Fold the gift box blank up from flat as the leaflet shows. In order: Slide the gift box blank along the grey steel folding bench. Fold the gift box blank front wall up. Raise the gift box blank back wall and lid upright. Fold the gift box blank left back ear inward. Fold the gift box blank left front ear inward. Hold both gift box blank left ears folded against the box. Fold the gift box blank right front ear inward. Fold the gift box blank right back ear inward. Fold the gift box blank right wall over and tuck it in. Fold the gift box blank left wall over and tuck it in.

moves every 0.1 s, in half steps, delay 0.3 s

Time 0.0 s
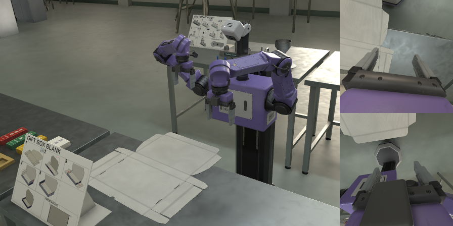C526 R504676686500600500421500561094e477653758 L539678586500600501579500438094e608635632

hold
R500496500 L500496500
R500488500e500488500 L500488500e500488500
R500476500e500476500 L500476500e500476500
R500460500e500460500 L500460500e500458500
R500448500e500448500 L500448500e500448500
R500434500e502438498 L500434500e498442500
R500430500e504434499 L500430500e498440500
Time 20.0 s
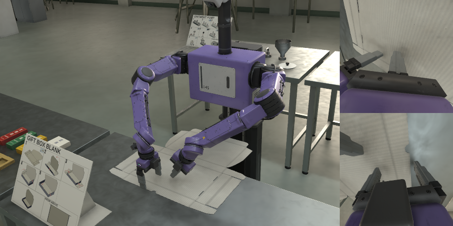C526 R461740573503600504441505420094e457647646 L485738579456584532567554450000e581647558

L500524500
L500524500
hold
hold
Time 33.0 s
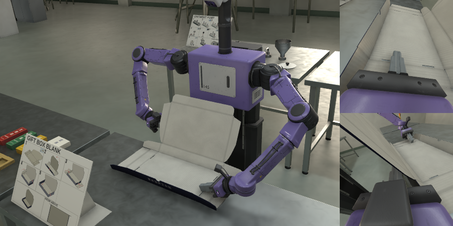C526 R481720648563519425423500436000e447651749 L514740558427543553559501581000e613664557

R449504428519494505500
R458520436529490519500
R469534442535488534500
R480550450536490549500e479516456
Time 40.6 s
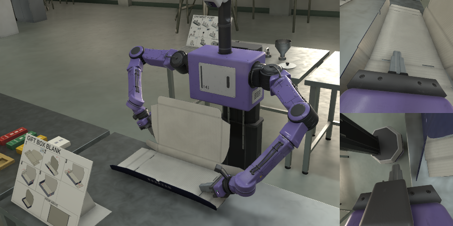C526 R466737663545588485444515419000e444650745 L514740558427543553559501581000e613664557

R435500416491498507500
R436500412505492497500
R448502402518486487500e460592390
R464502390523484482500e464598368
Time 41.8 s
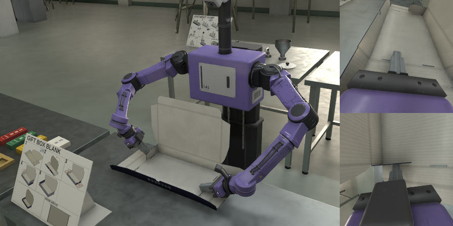C526 R457737625554584503460529413000e435675707 L514740558427543553559501581000e613664557

R572502508e505512495
R558502514503494496500
R538502513
hold
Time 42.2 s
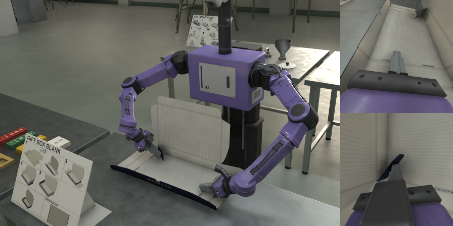C526 R469737622557582512466536413000e435677698 L514740558427543553559501581000e613664557

hold
R500498498
R497482493
R494462489
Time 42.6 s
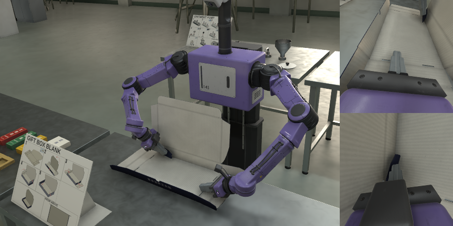C526 R476737624557581513469536412000e436678698 L514740558427543553559501581000e613664557

R491436484
R484420475e490470488
R465424454502504502500e493470468
R443436431505510505500e497474447 Le498508502
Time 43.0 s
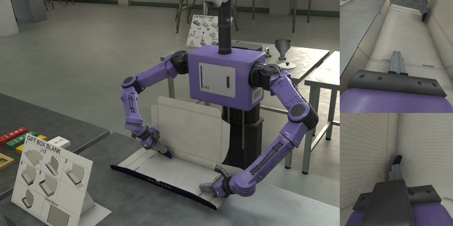C526 R476734624558581513469536412000e436677699 L514740558427543553559501581000e613664557

R409454414512534514500e498468441
R383468411521560522500e497462445
R365478414526586529500e497460461
R355484423527602533500e496462473
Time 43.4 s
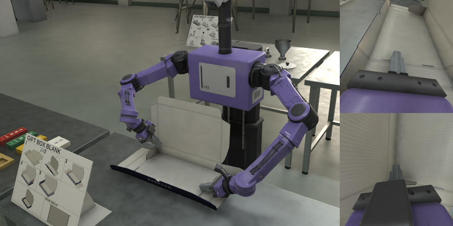C526 R470722617557582512466537414000e434672695 L514740558427543553559501581000e613664557

R354490428525612531500e496466475
R353494432522616528500e497470479
R355504433518620523500e501476482
R357518435513618518500e504484478
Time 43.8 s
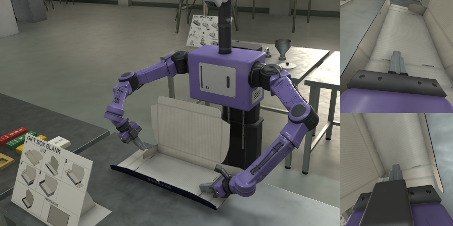C526 R450718605547588501428539442000e434666687 L514740558427543553559501581000e613665557

R370550441508608514500e508502475
R390582453502592511500e510520475
R426608467501562506500e516536478
R458614487499536504500e514542490
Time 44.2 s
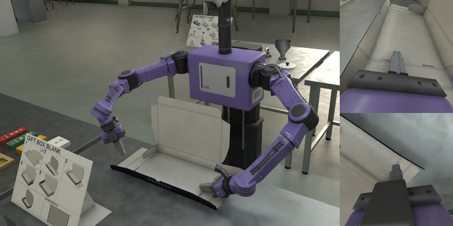C526 R429718595531594485405531499000e434662684 L514740558427543553559501581000e613665557

R486590524502522500500
R502554559502520498500
R522524583503524496500
R543510591503528496500e476490620
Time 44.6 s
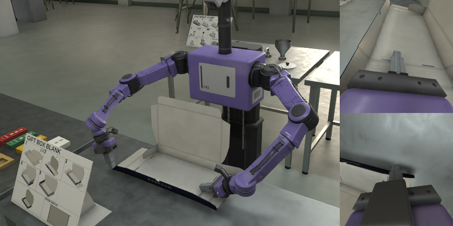C526 R417732590522595477409529531000e436666679 L514740558427543553559501581000e614665557

R570506579503528496500e483486611
R591504560503528494500e492490596
R606504532501528494500
R611504505501526494500
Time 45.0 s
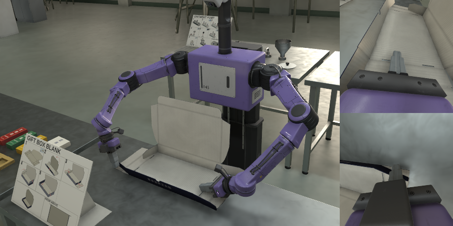C526 R422737604519595475415529545000e432666697 L514740558427543553559501581000e613665557

R603504479501526494500
R590502459501524494500
R573502443503524494500e503510456
R558502435503522494500
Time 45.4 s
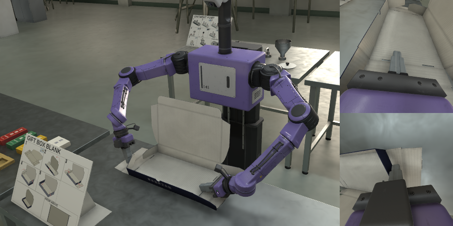C526 R437737609518594472423531555000e432665704 L514740558427543553559501581000e613665557

R541502428503520494500
R527504427503518494500
R512502431503516494500
R502502440503514494500
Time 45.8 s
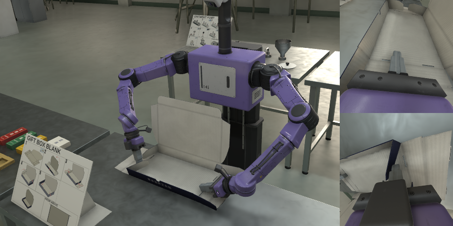C526 R449737600517594471432532566000e432667696 L514740558427543553559501581000e613665557

R497502457
R498502475500506498500
hold
hold
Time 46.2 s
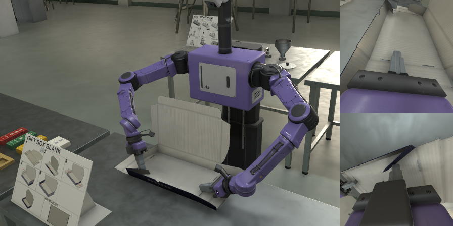C526 R451737591517594471438533571000e434667689 L514740558427543553559501581000e613665557

hold
hold
hold
R497504495
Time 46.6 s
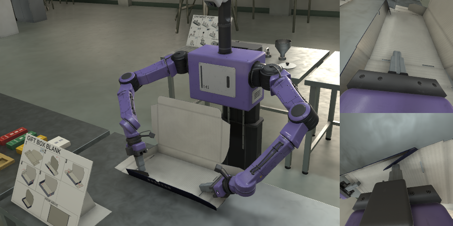C526 R451737589517594471439533572000e434667686 L514740558427543553559501581000e613665557

R497506495
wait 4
R502484498e497496504
R504462503e494488509
R507434507e491478519
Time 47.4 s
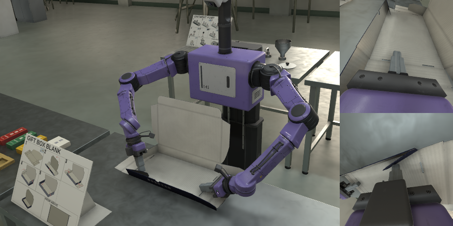C526 R450737589517594471439533572000e434667686 L514740558427543553559501581000e613665557

R511420516501504496515
R527430533501522480500
R538450551503546458521
R543474558507568436500
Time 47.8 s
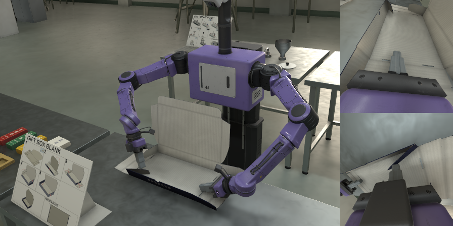C526 R451731590517594470439533572000e434666688 L514740558427543553559501581000e613665557

R536492553511582421518e497510589
R527504541519586412500
R521512532524586405519
R516518525531582404500
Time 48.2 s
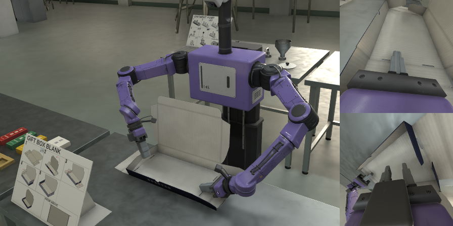C526 R457722598529590466466543584047e431662697 L514740558427543553559501581000e613665557

R514528523535576404510
R513548516535564413500
R512570510531550426500e511546504
R512582502521530451500e512550490
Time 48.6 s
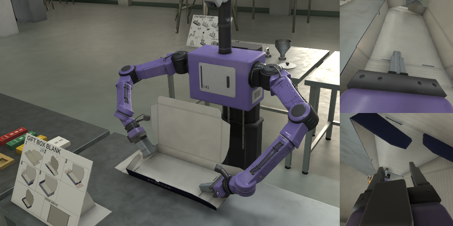C526 R461724604552574458527532591080e432664708 L514740558427543553559501581000e613665557

R511582496513516474500e513546486 L504524501
R507568493 L504512501
R503552494 L504498503497498493500
R499540496 L509476508489500492500
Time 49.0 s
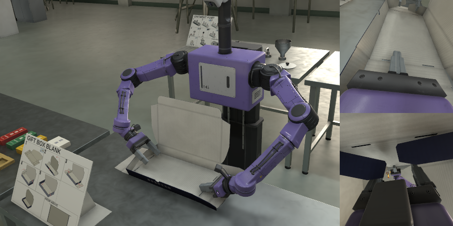C526 R463733606566558453557502582080e433670710 L514740558427543553559501581000e613665557

R498530498 L512450510479504492500
R500524500 L514422502459516493500
L513410486441528492500e531412499
L500418453422542493500
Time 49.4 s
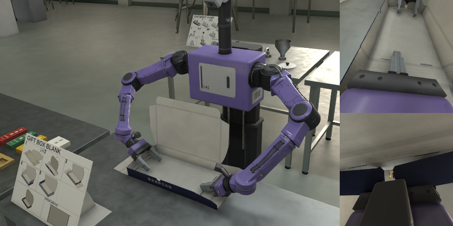C526 R463740605566557452559500581080e435674708 L515739559428546552559501581000e615663557

L489432423410554493500
L479450399406564492500
L473462386406572490500
L470476379411578485500
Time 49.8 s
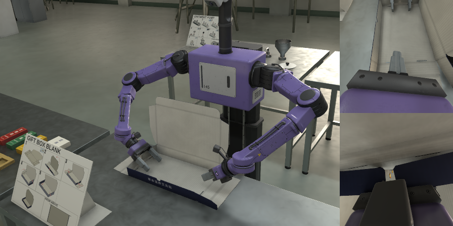C526 R464740605567557452559500581080e435674707 L517726556437563544570523568000e620651557

L468490381416580482500
L470528391428574480500e399496497
L473566408443564480500e405528498
L480598438462544485500
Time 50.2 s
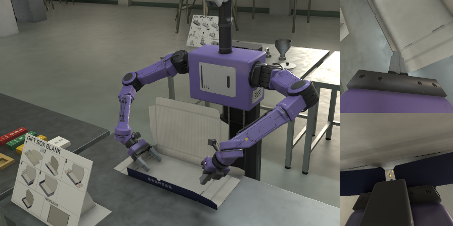C526 R464740605567556451559500581080e435674707 L514720539454584528589541520000e610641556

L488608465
L494584485
L497552495
hold
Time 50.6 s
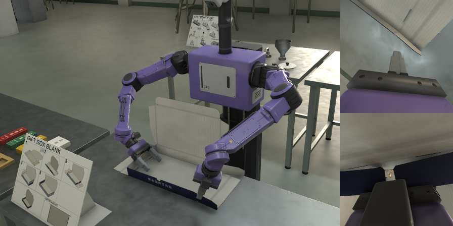C526 R464740605567556451559500581080e435675707 L510728526470594514592533478000e595642555

hold
hold
hold
hold
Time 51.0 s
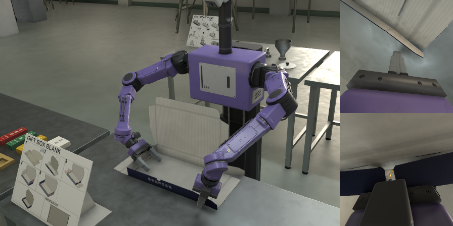C526 R464740605567556451559500581080e435675707 L510736525471595512592531475000e591647555

hold
L495506495
hold
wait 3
L527504511494520501500
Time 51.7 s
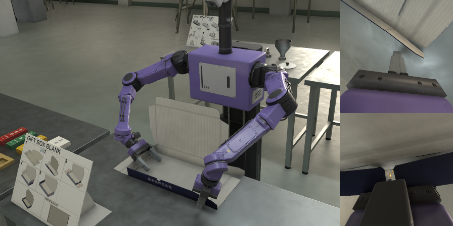C526 R464740605567556451559500581080e435675707 L510737525471595512592532475000e591648555

L556504528487538504500
L576504552483554507500
L573502571478562508500e603482501
L551502592476564510500
L527502606476564510500
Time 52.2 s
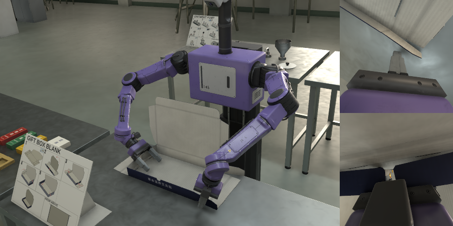C526 R463740605567556451559500581080e435675707 L513737526471595512589531468000e594647555

L495502611476562510500
L472502605476560508500
L452504589477558506500e472494497
L437502570477556506500e452500496
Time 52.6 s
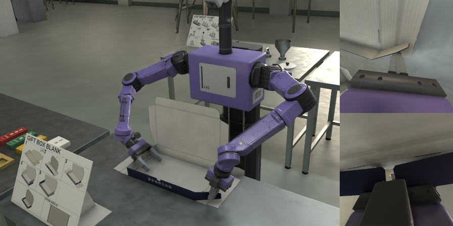C526 R464740605567556451559500581080e435675707 L523737539469595509572530437000e609644556

L422502552479554506500e438508495
L413502534481552505500
L414502518483550503500
L420502503485546504500
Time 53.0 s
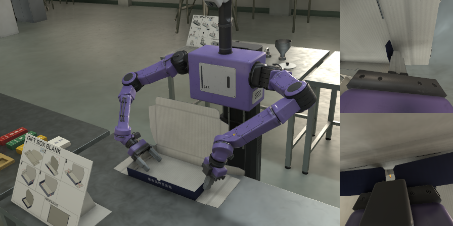C526 R464740605567556451559500581080e435675707 L518737554468594507547522414000e607642556

L432502493487540504500
L444502484489532502500
L462502485
L477502490496512501500
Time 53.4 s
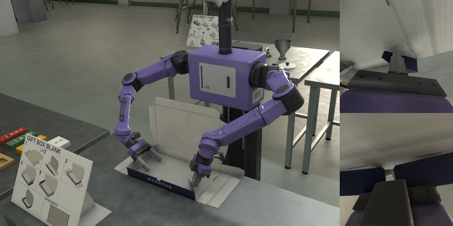C526 R464740605567556451559500581080e435675707 L504737558467594506518513403000e594644555

hold
L494498497
L498484500
L501462504e518482499
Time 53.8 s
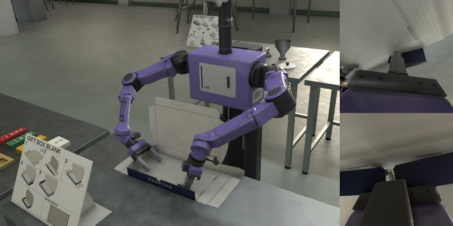C526 R464740605567556451559500581080e435675707 L499737557467594507506509401000e590645556

L506436511e526466500
L514420513500502500500e538462500
L545432500502512500500
L580452485504526503500
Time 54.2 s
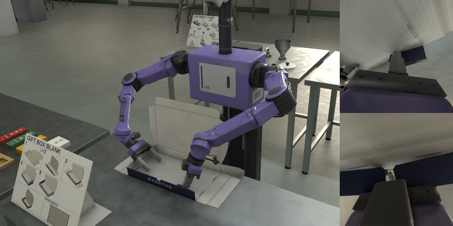C526 R464740605567556451559500581080e435675707 L499735557467594506506509401000e591644556

L617472477505538507500
L639480479505546509500
L652486502506548511500e663536530
L654490526509546510500
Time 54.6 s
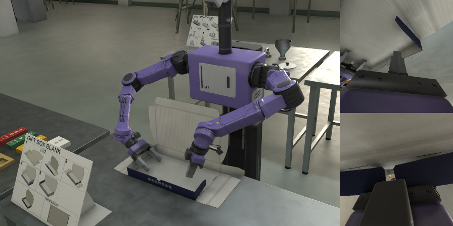C526 R463740605567556451559500581080e435675707 L504724558466594508501509400000e599640556

L649496552510544510500
L646500570513540508500
L640504583513538508500
L634506592513536508500
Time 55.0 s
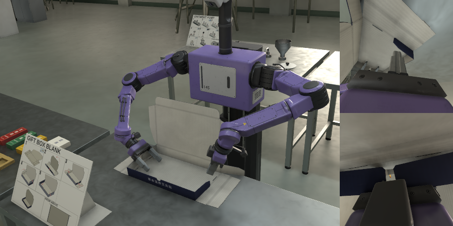C526 R464740605567556451559500581080e435675707 L527720557464591519477511403000e624644559

L627512599513536508500
L618522603511534508500
L592546605507532505500
L560570600502528500500
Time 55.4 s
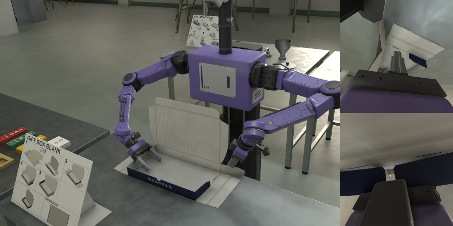C526 R464740605567556451559500581080e435675707 L549720568464588531457514411000e646649571

L513588579494522497500
L477590551491514494500
L456566511486506498500
L448538473483500505500
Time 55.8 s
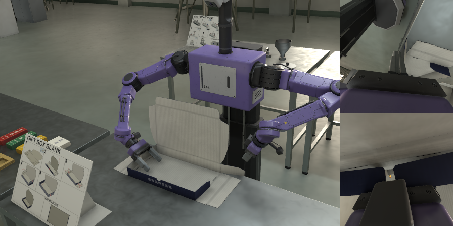C526 R464740605567556451559500581080e435675707 L565725584467585540442515420000e660655586

L447516444478496510500
L445504428477494514500
L443502417489500506500
L438500412505508497500e418482433
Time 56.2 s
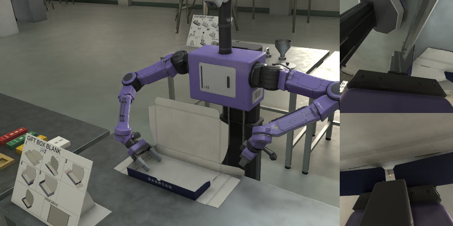C526 R464740605567556451559500581080e435675707 L561737589470588537438511423000e653654577

L423500416518514487500e383480415
L409500430525518484500
L394498458527518482500
L385500484525518484500
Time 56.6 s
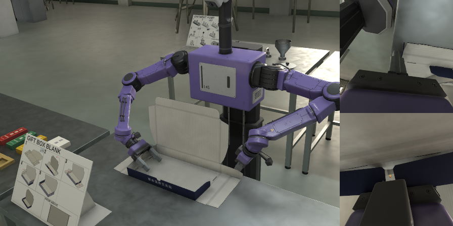C526 R464740605567556451559500581080e435675707 L553738578466589530438503422000e646652571

L388500515523518484500
L398500537521516483500
Re503504496 L418500555518514487500e389512485
L434500564514512488500e418512494
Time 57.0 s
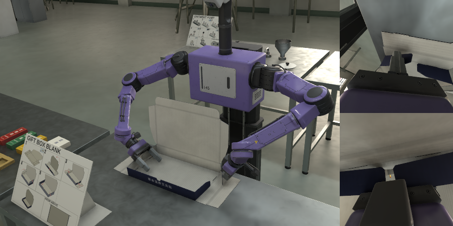C526 R464740605567556451559500581080e435675708 L539737570478587545431519430000e623649558

L455502572510512491500
L471502572507510495500
L484502568505508497500
L494502560504506501500
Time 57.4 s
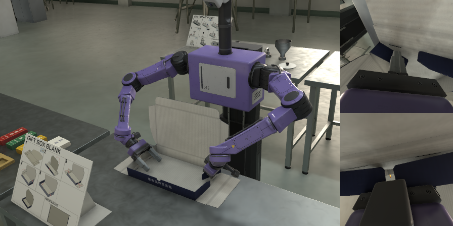C526 R464740605567556451559500581080e435675708 L525737576489583555428531438000e604650555

L499502540
hold
L499502506
L498498500
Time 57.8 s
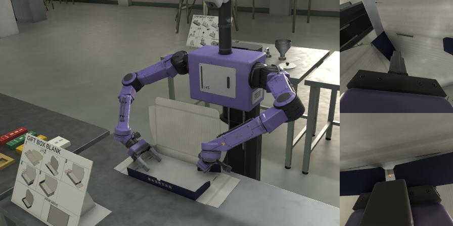C526 R464740605567556451559500581080e435675707 L522737588494581558426535443000e598651555

L495482495
L493462493
L488436486
L489420480498502500512
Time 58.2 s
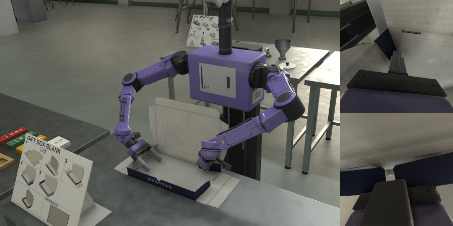C526 R464740605567556451559500581080e435675707 L522737590493581558425535444000e598651555

L505422460488516508500e528462503
L529434440479536519523e548466504
L555452414467558529500e570478506
L573464393457576535519e583482510
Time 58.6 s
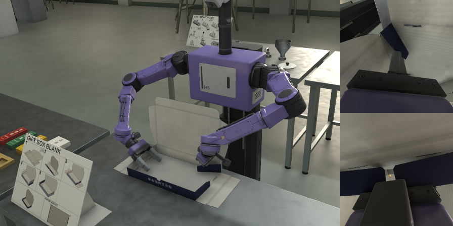C526 R464740605567556451559500581080e435675707 L522729589493581558425534444008e599647555

L584478378452588534500e591492513
L589488371450594532519e590502517
L591500369449600526500e586508521
L591508369450602520519e579518522
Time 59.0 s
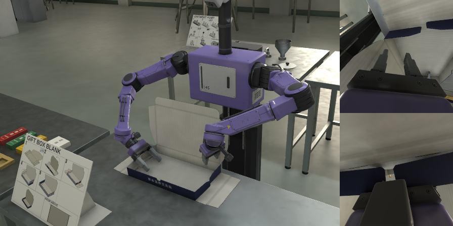C526 R464740605567556451559500581080e435675707 L528720578495588547410516460051e609642556

L589522371451602512500
L586536377452598506505
L570566398461578501500
L549590427472558497500
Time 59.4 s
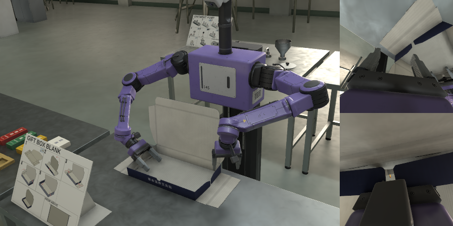C526 R464740605567556451559500581080e435675707 L542718559498597523400496509089e623643559

L525600458
L512592478492516497500
L503566492
hold
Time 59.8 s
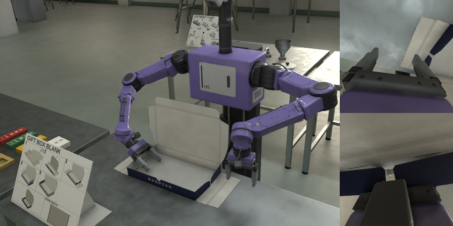C526 R464740605567556451559500581080e435675707 L554726543500600502415499552094e631647562

hold
L496506497
L496504497500500500500
hold
